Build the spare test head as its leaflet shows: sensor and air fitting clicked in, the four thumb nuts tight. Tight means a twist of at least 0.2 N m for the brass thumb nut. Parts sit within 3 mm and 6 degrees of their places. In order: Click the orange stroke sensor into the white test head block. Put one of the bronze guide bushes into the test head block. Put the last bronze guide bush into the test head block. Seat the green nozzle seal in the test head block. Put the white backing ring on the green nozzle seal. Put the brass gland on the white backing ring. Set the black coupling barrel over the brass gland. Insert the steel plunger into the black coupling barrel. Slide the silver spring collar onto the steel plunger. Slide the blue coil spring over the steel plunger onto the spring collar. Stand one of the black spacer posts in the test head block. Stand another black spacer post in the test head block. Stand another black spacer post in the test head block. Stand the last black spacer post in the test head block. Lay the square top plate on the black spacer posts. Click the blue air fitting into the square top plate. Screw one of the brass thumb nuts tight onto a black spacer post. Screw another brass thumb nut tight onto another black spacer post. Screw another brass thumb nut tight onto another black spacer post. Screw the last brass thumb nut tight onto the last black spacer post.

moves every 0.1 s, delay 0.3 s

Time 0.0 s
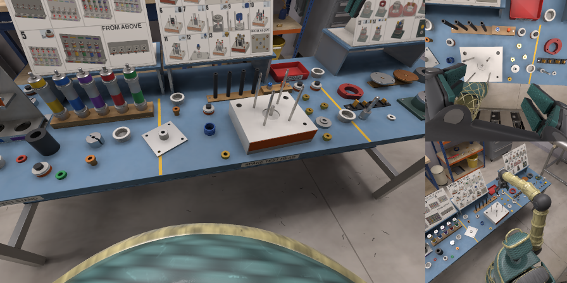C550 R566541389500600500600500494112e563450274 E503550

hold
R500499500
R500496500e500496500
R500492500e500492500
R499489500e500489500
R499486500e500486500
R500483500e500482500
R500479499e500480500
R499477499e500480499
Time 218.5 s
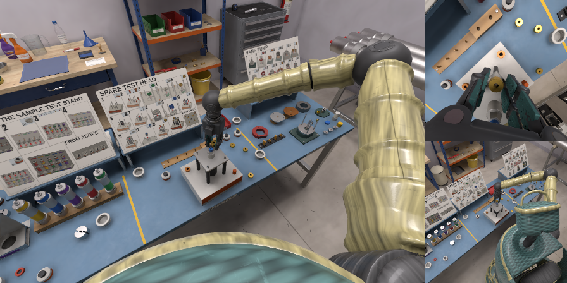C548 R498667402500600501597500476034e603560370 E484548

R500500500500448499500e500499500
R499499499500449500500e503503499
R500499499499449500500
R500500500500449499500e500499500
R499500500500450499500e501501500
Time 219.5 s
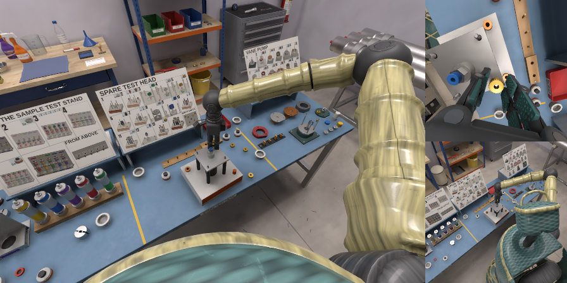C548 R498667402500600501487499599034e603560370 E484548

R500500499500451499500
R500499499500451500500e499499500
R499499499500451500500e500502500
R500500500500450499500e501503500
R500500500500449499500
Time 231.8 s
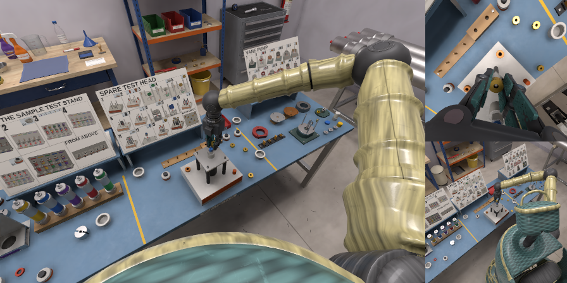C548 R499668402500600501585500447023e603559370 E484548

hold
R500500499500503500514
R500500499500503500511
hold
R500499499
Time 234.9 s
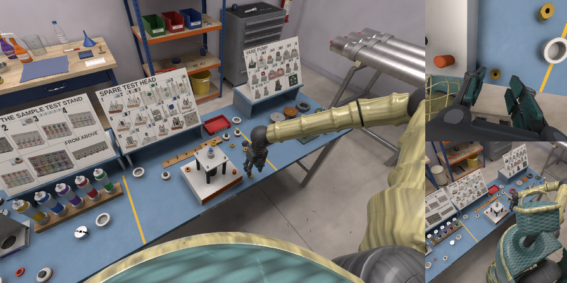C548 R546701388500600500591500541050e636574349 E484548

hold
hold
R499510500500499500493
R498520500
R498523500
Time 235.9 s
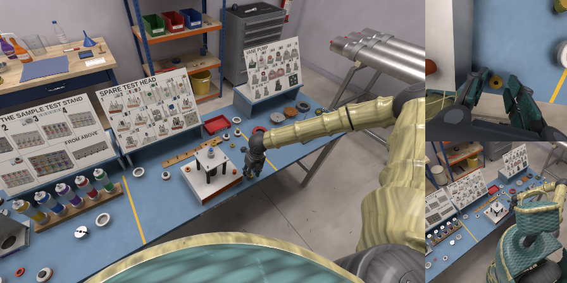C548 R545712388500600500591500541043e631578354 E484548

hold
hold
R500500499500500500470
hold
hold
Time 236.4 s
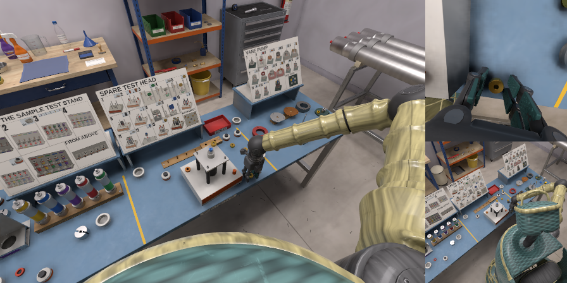C548 R545714388500600500591500541043e631579354 E484548

hold
hold
hold
R499487500500497500500
R499474500500494500500
R498464499500489500500
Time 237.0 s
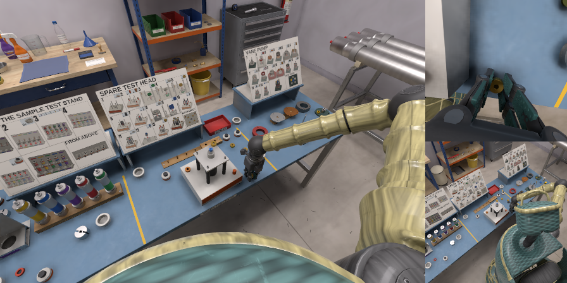C548 R546714388500600500591500541021e631579354 E484548

R496459498500484500500e510482491
R493458498500481500500e510482491
R492459498499481500500e507483493
R490461497499481499500e505484495
R487463496500481499500
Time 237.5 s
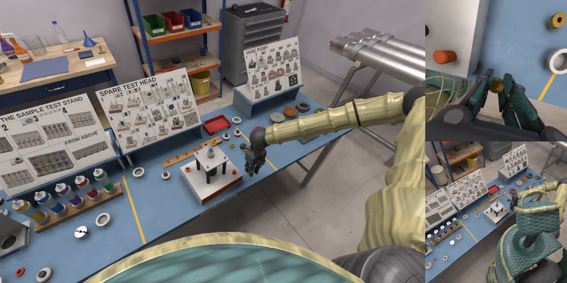C548 R545697388500600501581500558021e636570349 E484548

R485464495500481500500
R484465495499482500500
R482468494499482500500e495486503
R479470494500481500500e492488505
R477472493500481500500e489488507
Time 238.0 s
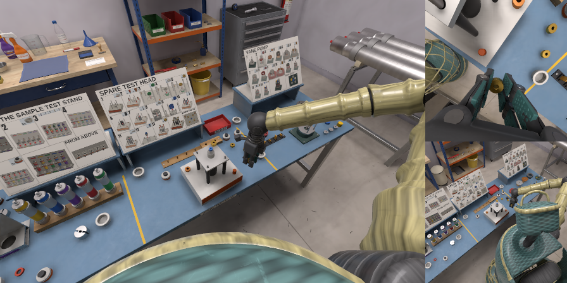C548 R538676386500600501555500584021e637561348 E484548

R476472492500481500500e487487508
R474474491499482500500e485486510
R471476491499481500500e483487512
R469478490500481500500e480488513
R467480489500482500500e478486514
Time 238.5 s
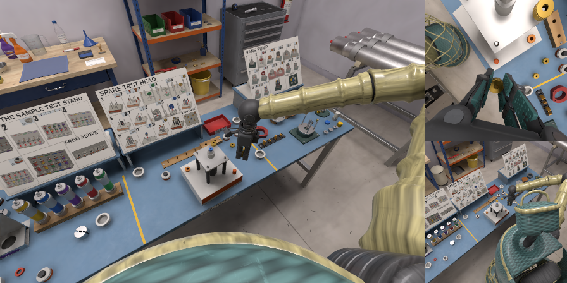C548 R527661382500600500522500598021e631554351 E484548

R465481488500482500500e473487516
R463482488500482500500e470489517
R460486487500481500500
R460490487500481500500
R468497489499483501500
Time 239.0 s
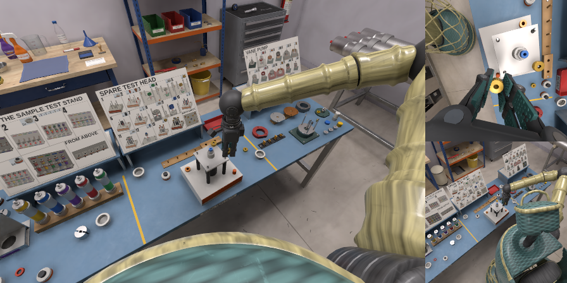C548 R509650376500600500487500599021e618547360 E484548

R479504492499484501500e481504510
R490509496500488501500
R498512499500493501500
R500512500500497500500
R499510500
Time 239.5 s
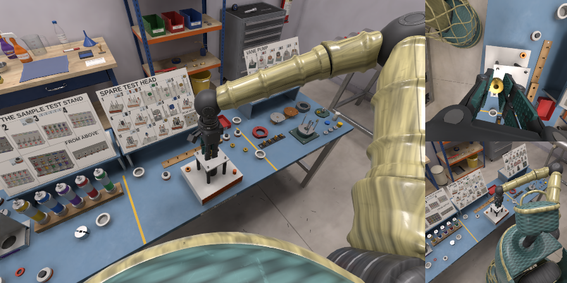C548 R493648370500600500455500589021e604545367 E484548

R499506500
R500504499
R500503499
R500502500
R499501500
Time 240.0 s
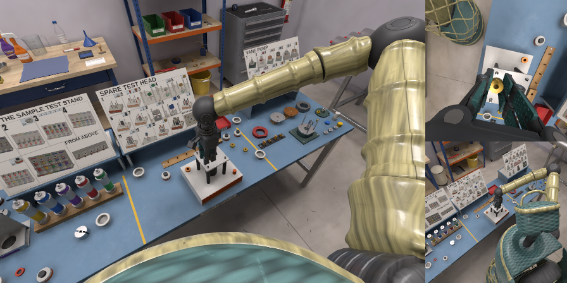C548 R493653370500600500451500587021e603547368 E484548

hold
hold
hold
R500507500e502506501
R499514500e499510503
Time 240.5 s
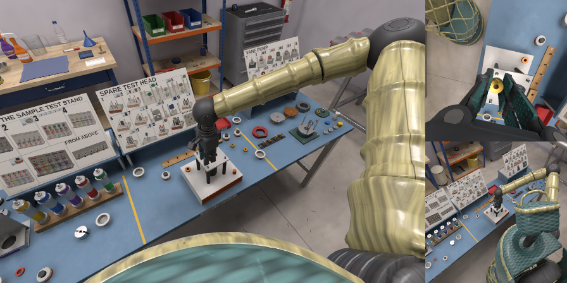C548 R493654370500600500452500587021e602547368 E484548

R499517501e496510504
R499515501e497508503
R499515499
R500513499
R500512500
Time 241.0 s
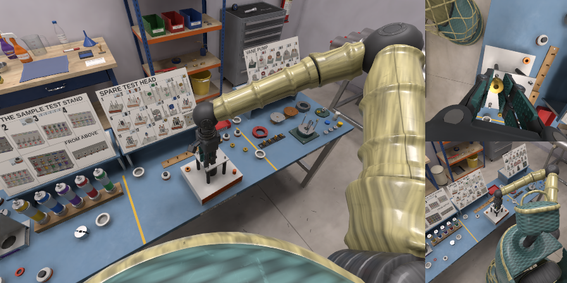C548 R492660371500600500452500588021e601551370 E484548

R500511500
R500506500
hold
hold
R500501500500521500500e502504500
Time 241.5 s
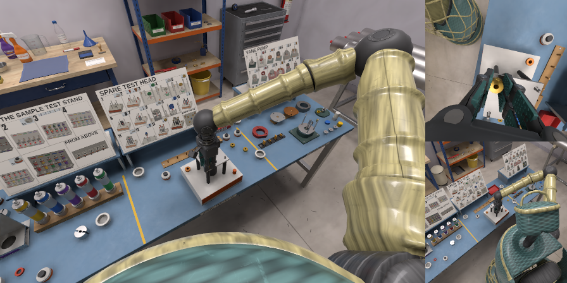C548 R492667371500600500452500588021e599553371 E484548

R500501500500543500500e503506500
R500501500500551500500e503506500
R500501500500552500500
R500501500500552500500e501505500
R500501500500552500500e504507499
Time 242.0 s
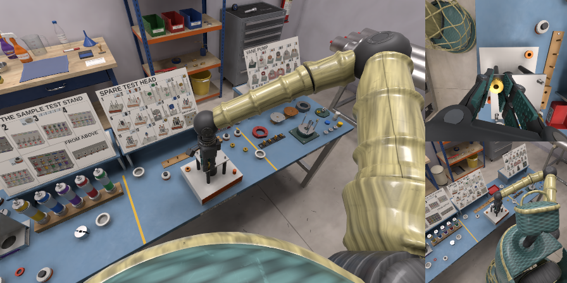C548 R492667371500600500491500600021e600556371 E484548

R500501500500552500500e504506499
R500501500500552500500e501506500
R500501500500552500500e502505500
R500501500500552500500e501504500
R500501500500552500500e500505500
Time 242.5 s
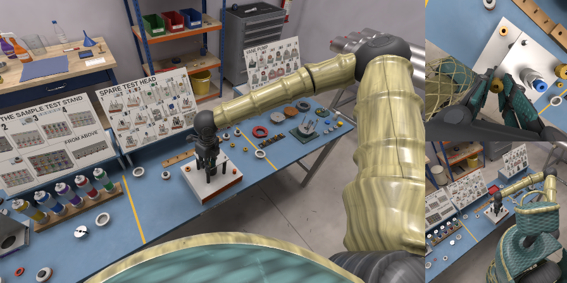C548 R492666371500600500578500563021e601557371 E484548

R500501500500552500500e501506500
R500501500500552500500e501506500
R500501500500551500500e503507499
R500501500500551499500e501507500
R500501500500551499500
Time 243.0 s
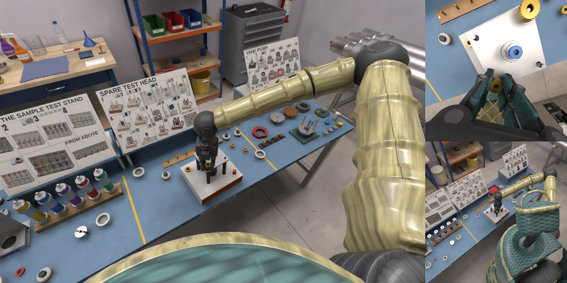C548 R492668371500600500595500469021e602561370 E484548

R500501500500545500500e500505500
R500501500500526500500
hold
hold
R500501500500500500514
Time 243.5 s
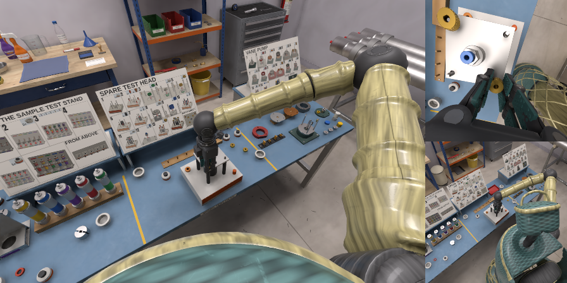C548 R492667371500600500537500407021e603563370 E484548

R500501500500500500513
hold
hold
R499499499500499500500
R499499499500484500500
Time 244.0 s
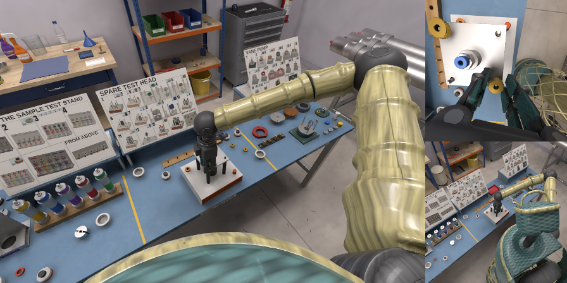C548 R492667371500600500534500406034e603563370 E484548

R500500500500463499500e498497501
R500500500500451500500
R499500499500449500500e497496501
R499499499500449500500
R499500500500449500500e499497500
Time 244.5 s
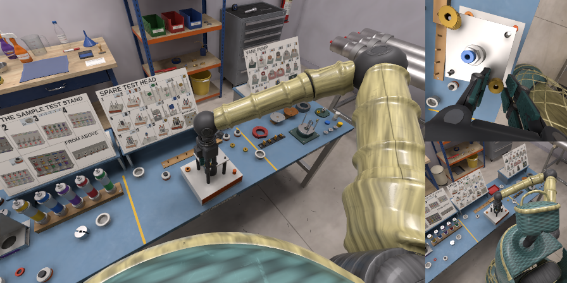C548 R493668371500600500566500424034e603562370 E484548

R500500500500448500500
R500499500500448500500e498495500
R499498500500448500500e497494501
R499500499500449500500e496496501
R499500500500449500500e499496500
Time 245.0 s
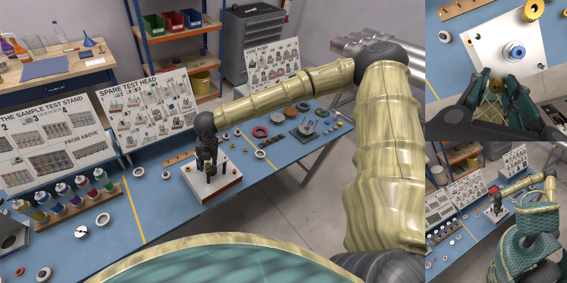C548 R493667371500600500599500513034e602559370 E484548

R500500500500449500500
R501499500500449500500e497495500
R500499500500448500500e499497500
R500501499500449500500
R499500499500449500500e496496501
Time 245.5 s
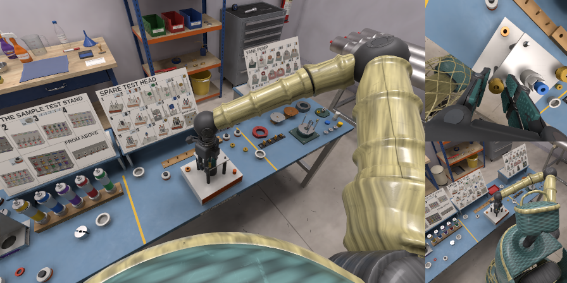C548 R492667371499600500545500589034e600556371 E484548

R499499500500449500500e499497500
R500500500500449500500e498497500
R500500500500448500500e499497500
R499499500500448500500
R500500500500449500500e498496500
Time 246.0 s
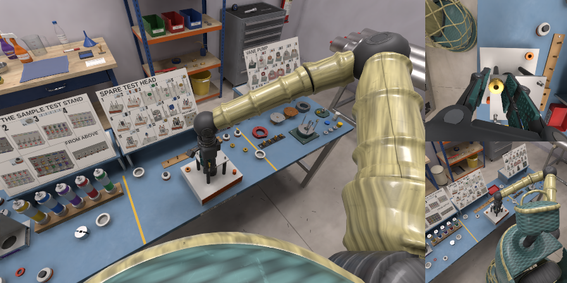C548 R492667371500600499451500587034e599554371 E484548

R500500500500449500500e500498500
R500500499500449500500
R499499500500449500500e497496501
R499499500500464500500
R500500500500485500500
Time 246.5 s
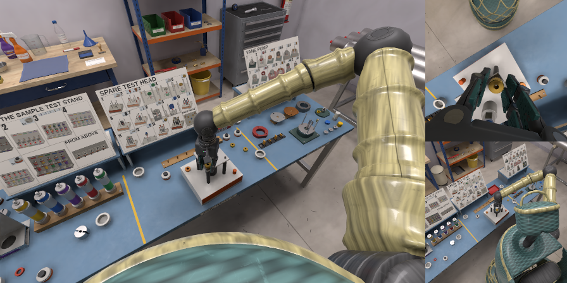C548 R493667371500600499400500507034e598551371 E484548

hold
R500500500500500500479
hold
hold
hold
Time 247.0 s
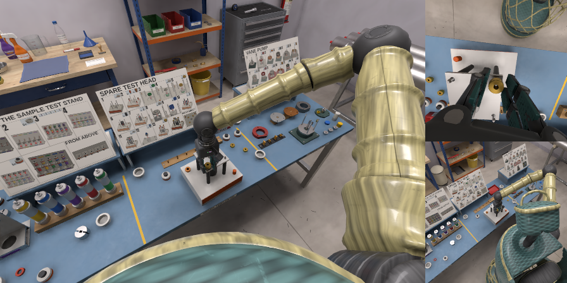C548 R492668371500600499406500465034e597551371 E484548

hold
R500499500500501500491
hold
hold
R500499499500521500500e500502500
R500499499500543500500e503504499
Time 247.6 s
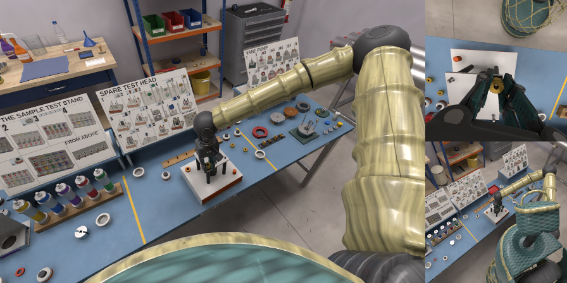C548 R492668371500600499406500466021e597551371 E484548

R500499499500551500500
R500499499500552500500e503504499
R499499499500552500500e503505500
R499499499500551500500e502505500
R499499500500551500500e502504500
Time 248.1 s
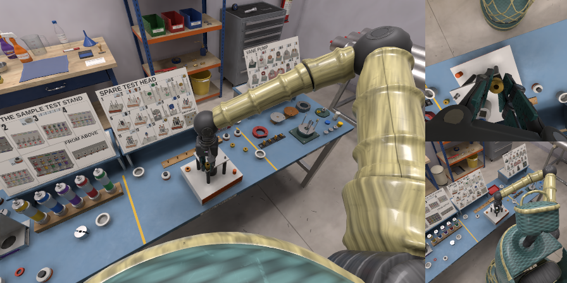C548 R492667371500600499404500526021e598552371 E484548

R499499500500552500500e501504500
R499499500500552500500e501504500
R499500500500551500500e501504500
R500500500500551500500e503505499
R500500500500552500500e503505499
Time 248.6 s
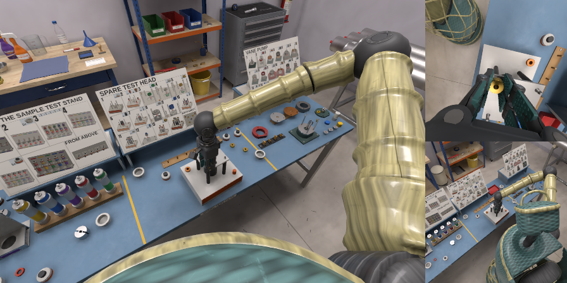C548 R492668371499600500469500595021e600555371 E484548

R499500500500552499500e500505501
R499499500500551499500
R499500500500551500500e501503500
R499500500500552500500e504507499
R500500500500552500500
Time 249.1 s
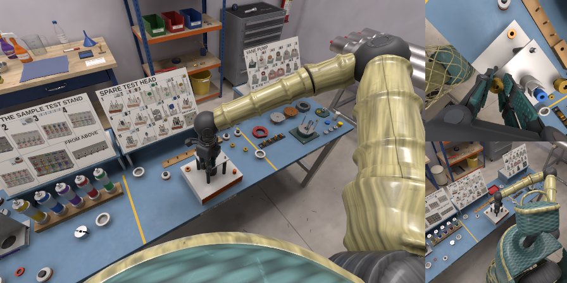C548 R492668371500600500561500579021e600558371 E484548

R500500500500551500500e501504500
R499500500500551499500e503508500
R500500500500552500500
R500500500500551500500e501504500
R500500500500551499500e502506500
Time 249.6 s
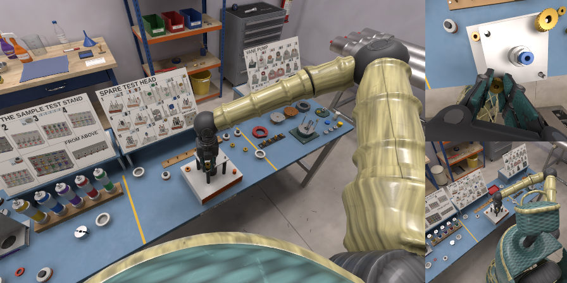C548 R493668371500600500600500493021e602561370 E484548

R500500500500552500500
R500500500500548500500e501504500
R500500500500529499500
R500500500500511500500
hold
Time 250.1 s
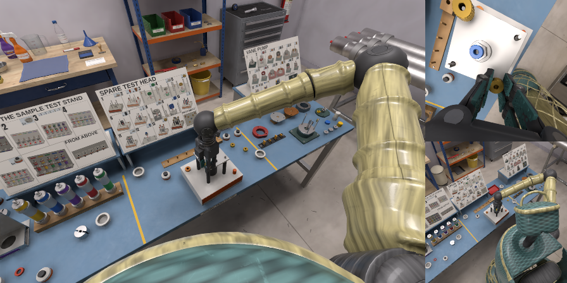C548 R492667371500600500550500413021e603562370 E484548

hold
hold
hold
R500500500500499500514
R500500500500500500513
hold
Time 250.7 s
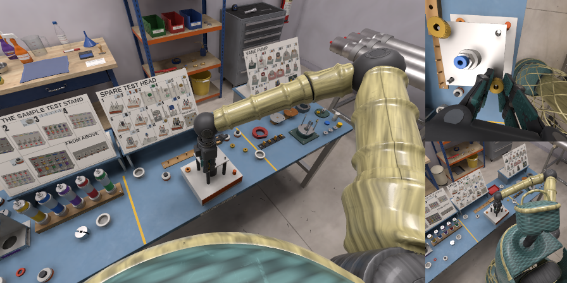C548 R492669371500600500534500406021e603564370 E484548

hold
R499499499500488500500e499500500
R499499499500467500500e499498500
R500499499500453500500e498496500
R500500500500449500500e498495500
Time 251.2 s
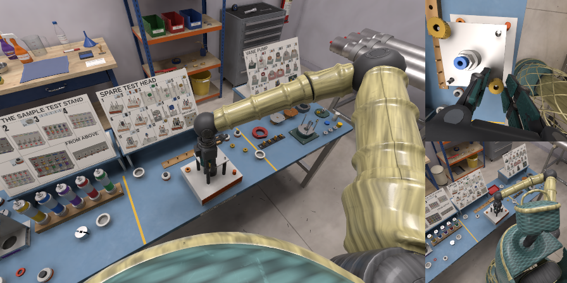C548 R492668371500600500540500409034e603564370 E484548

R499500500500449500500e496494501
R499499500500448500500e496494501
R500499500500448500500e499495500
R500501499500449500500
R499500500500449500500e496496501
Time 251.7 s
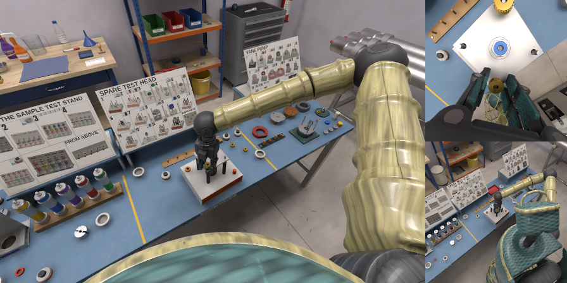C548 R492668371500600500598500479034e602560370 E484548

R499499500500448500500e497497501
R500500500500449500500e499497500
R500500500500449500500
R500500499500448500500e499495500
R499498500500449500500
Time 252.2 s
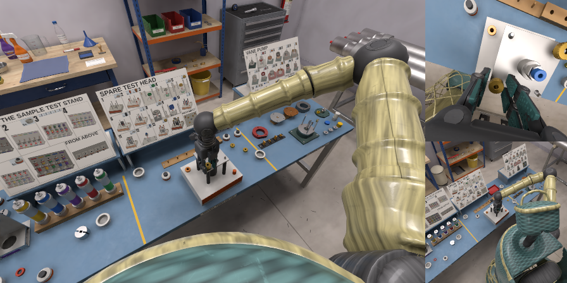C548 R492668371500600500572501570034e601558371 E484548

R500500499500449500500e499497500
R500500500500448500500
R500500500500449500500e499497500
R499499500500449500500
R499500499500448500500e497496501
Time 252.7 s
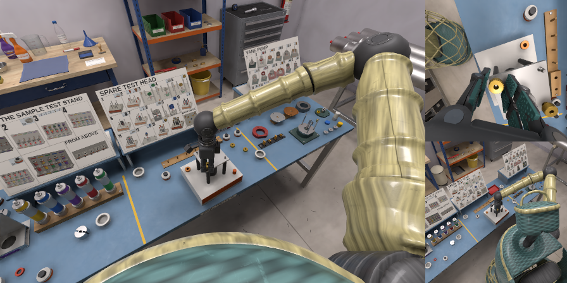C548 R493667371500600499482501598034e599555371 E484548

R499499500500449500500e498497501
R500500500500449500500e500497500
R500500500500448500500
R500500499500448500500e498496500
R499499500500449500500e500498500
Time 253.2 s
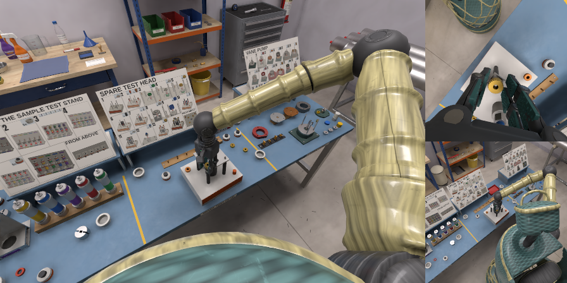C548 R492668371500600499408500540034e598553371 E484548

R500499500500461500500
R500499500500481500500
hold
hold
R500500500500501500479
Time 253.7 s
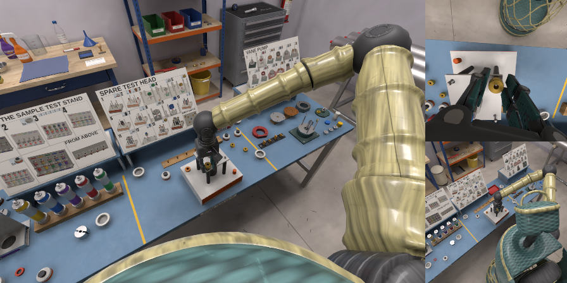C548 R492667371500600500406500466034e597551371 E484548

hold
hold
hold
hold
hold
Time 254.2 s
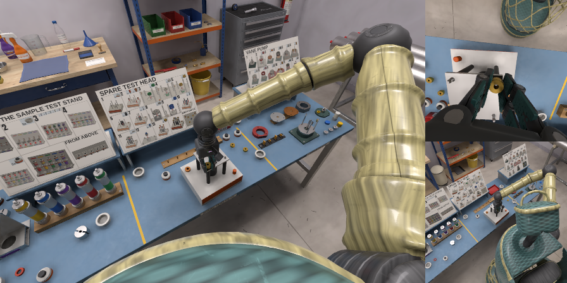C548 R492667371500600500406500466022e597551371 E484548

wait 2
R500500499500522500500e502504500
R500500499500543500500
R500500499500550500500e502504500
R500500499500552500500e502506500
R499500499500552500500e502505500
R499500499500552500500e501505500
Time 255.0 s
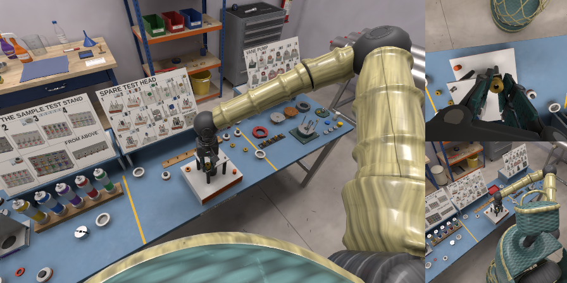C548 R492668371500600500400500507021e598552371 E484548

R499500499500551500500
R499500499500551500500e501504500
R499500499500552500500e502507500
R499500500500551500500e502506500
R499500500500551500500e501505500
